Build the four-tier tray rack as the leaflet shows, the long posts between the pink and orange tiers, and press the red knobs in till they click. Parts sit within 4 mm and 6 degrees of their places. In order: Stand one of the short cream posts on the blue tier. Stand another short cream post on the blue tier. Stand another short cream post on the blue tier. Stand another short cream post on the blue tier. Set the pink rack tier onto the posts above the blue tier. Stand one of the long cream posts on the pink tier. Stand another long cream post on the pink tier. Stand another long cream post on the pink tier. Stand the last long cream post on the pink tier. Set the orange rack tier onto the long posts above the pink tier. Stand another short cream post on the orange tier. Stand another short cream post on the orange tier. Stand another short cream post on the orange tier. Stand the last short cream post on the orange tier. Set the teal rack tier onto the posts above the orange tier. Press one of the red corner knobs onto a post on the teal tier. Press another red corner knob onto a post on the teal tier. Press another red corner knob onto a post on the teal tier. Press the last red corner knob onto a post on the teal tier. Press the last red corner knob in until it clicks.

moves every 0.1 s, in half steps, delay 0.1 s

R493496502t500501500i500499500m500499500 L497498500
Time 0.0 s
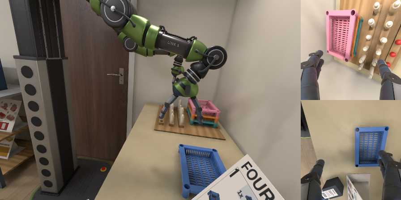C518 R535553373500600500600500493126t500425646i512574647m488574647e472467386 L564546499548588497412548506126t500575645i512426647m488426647e466484505

R494498500501498499500t500509500i500491500m500491500 L492500500501502499500
R494502497500494497500t500512500i500488500m500488500 L484502499501504496500
R494508495501488493500t500511500i500489500m500489500 L470506497503506494500
R494514495501482490500t500510499i500490499m500490499 L456508495505508491500
R493520493502476489500t500511500i500489500m500489500 L437508495506512487500
R490522491501470487500t500511500i500489500m500489500 L419508494508516485500
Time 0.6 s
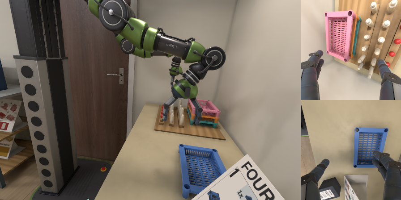C518 R535555372503600501600497499103t500439646i512559647m488559647e470471386 L561547498550586497414550509126t500575645i512426647m488426647e461488505

R488524489501466487500t500512500i500488500m500488500 L404506497508516485500
R485524489501464487500t500511500i500489500m500489500 L395502497508516485500
R484522488501462487500t500511500i500489500m500489500 L392498500508514488500
R481520488499462489500t500511500i500488500m500488500 L394498502507512490500
R478516488499462489500t500512500i500488500m500488500 L395498503505510491500
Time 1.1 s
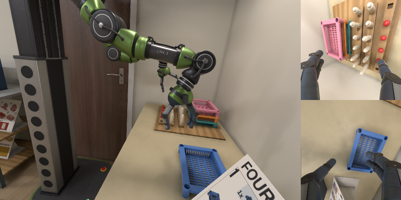C518 R533560370511599504596488524069t500456646i512543647m488543647e461480387 L541548497559581495422558522126t500575645i512426647m488426647e436502506

R477514490500462492500t500504499i500497499m500497499 L394498504505508494500
R474512490498462493500t500513497i500490498m500490498 L396498506504506496500
R471508490498462493500t500503500i500497500m500497500 L394500507504506498500
R467506489497462495500t500512498i500491499m500491499 L396502509
R463504491497462495500t500499501i500501501m500501501 L396504509501504501500
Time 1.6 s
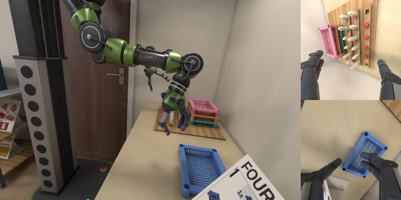C518 R529564368516598508585482550042t500471644i512530646m488530646e451489389 L519548498562578494426561529126t500575645i512426647m488426647e412508508

R460500491496462496500t500497501i500501501m500501501 L396508509502502504500
R457498491497462497500 L397512507500502506500
R454494488496462499500i500501500m500501500 L398516508499500507500
R451492488496462499500t500499500 L398518508499498510500
R448488489496462499500 L398520508498498511500
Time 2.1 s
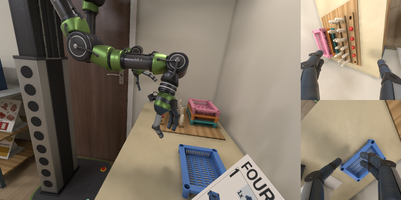C518 R521564365516598510566481573044t500469646i512530647m488530647e439497390 L496550500560580494425558531126t500575645i512426647m488426647e392508512

R446486489494462500500 L398522508498496514500
R443482489495462503500 L401526508498496514500
R440478489495462503500 L401528508497496516500
R437476489495462503500 L401528508497494516500
R434472489492462503500 L401528508497494516500
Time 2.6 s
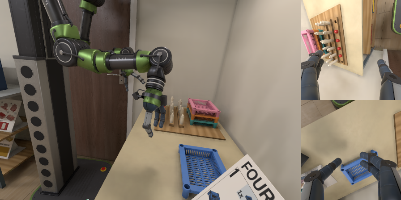C518 R509561363512599511543485589044t500469645i512530647m488530647e426503392 L475555501552585494419551528126t500575645i512426647m488426647e375504515

R430468488490462505500 L401530508498492517500
R427464488490464505500 L403530507497492519500
R424462489490464508500 L403528507497492519500
R424458489490464508500 L403528507497492519500
R428458487489466506500 L408524506497492519500
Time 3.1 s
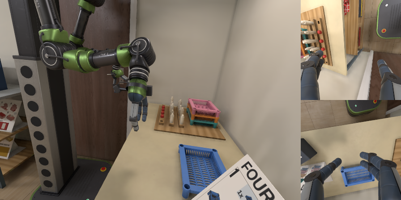C518 R494554360506600508516491598044t500469645i512530647m488530647e411507395 L453562503541591495411541522126t500575645i512426647m488426647e361498517

R434460489489472506500 L417520506498492517500
R446468492492478506500 L434516505498494514500
R459474492493484505500 L449512503499496510500
R473482494496488504500 L468508503499496507500
R486490498
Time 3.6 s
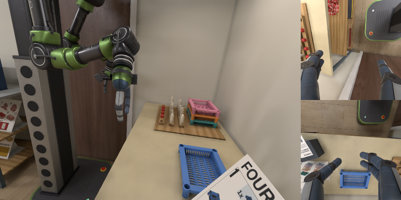C518 R481546358501600501496499600044t500469645i512530647m488530647e399508398 L437566504530595495406531517126t500575645i512426647m488426647e353493519

R494496500499498501500
L497500500
hold
hold
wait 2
B501500503
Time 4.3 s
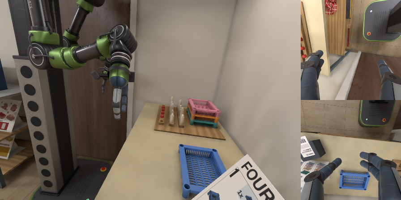C518 R479545357500600500494500600044t500469645i512530647m488530647e398508399 L434567504529596495406529516126t500575645i512426647m488426647e352493519

B502499510
R500500500 B504498520
B507496530
B509495539
B511495548
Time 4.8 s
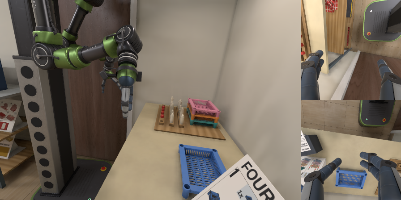C518 R488545363500600500487500599044t500469645i512530647m488530647e406508399 L433567507529596497405529509126t500575645i512426647m488426647e349493514

B512495556
B514494562
B515493568
B517492573
B517492577
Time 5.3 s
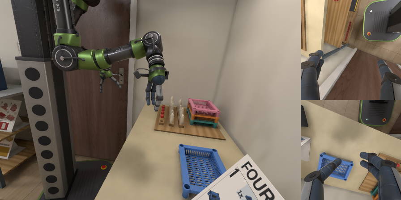C518 R511545384500600500467500594044t500469645i512530647m488530647e422508402 L428567514529596503405529489126t500575645i512426647m488426647e344493505

B518492579
B518492579
B518492579
B517492577
B517493574
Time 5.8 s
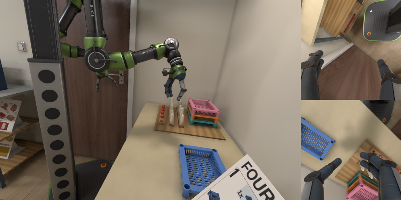C518 R537545422499600500440500580044t500469645i512530647m488530647e445508413 L419567521527596512412529462126t500575645i512426647m488426647e341493488

B516493570
B515493564
B513494558
B511495550
B509495542
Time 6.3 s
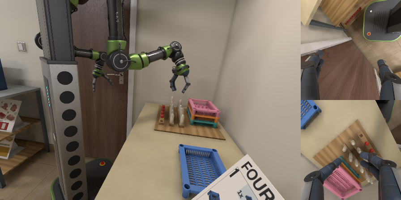C518 R548545460499600500422500562044t500469645i512530647m488530647e463508428 L409567525523596518425529441126t500575645i512426647m488426647e343493473

B507496533
B505498523
B503499513
hold
hold
